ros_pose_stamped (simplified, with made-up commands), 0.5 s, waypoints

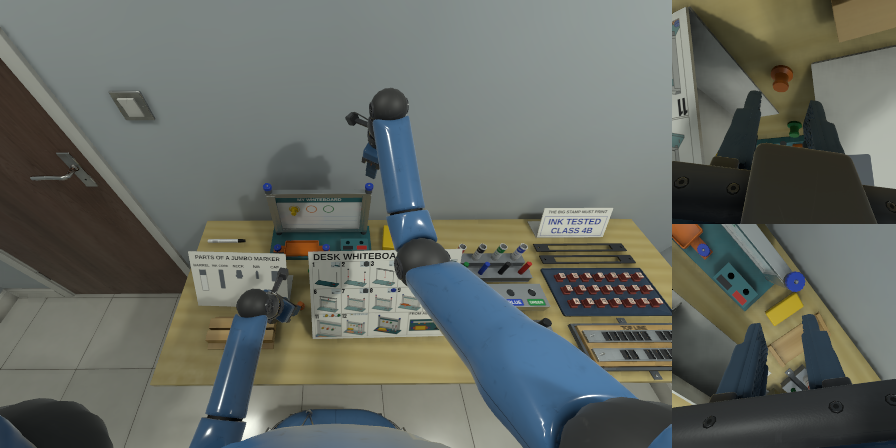R 718 -107 395, 29 0 -96, 84 -48 26, 33. L 450 139 85, 37 -21 -91, 52 85 1, 40. Base. Head 0 52. Camera 106 0 918, 62 0 -78, 0 -100 0
right_pose: {position: {x: 0.7181, y: -0.1072, z: 0.3951}, orientation: {x: 0.850, y: 0.506, z: 0.129, w: 0.074}}
right_gripper: {position: 0.0325}
left_pose: {position: {x: 0.4501, y: 0.1393, z: 0.0849}, orientation: {x: 0.268, y: 0.939, z: -0.054, w: 0.210}}
left_gripper: {position: 0.0396}
base: {forward: 0.0000, left: 0.0000, turn_left: 0.000}
head: {pan: -0.001, tilt: 0.900}

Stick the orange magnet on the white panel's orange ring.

right_pose: {position: {x: 0.7182, y: -0.1070, z: 0.3951}, orientation: {x: 0.850, y: 0.506, z: 0.129, w: 0.074}}
left_pose: {position: {x: 0.4808, y: 0.1173, z: 0.0566}, orientation: {x: 0.234, y: 0.877, z: -0.105, w: 0.407}}
head: {pan: 0.000, tilt: 0.902}
